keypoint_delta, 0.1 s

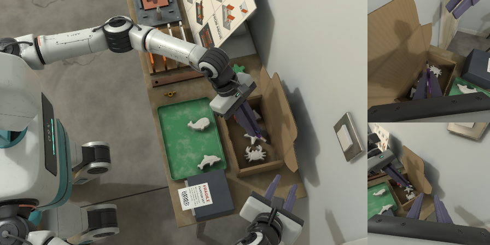R 237 1031 225, 40 64 66, 85 1 -52, 34. L 183 1130 408, 47 78 -41, -66 -1 -75, 10. Base. Camera 2033, -1 93 36, 100 1 0

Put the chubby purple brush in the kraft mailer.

R500500500 L500514500503500505497500499 B500500500
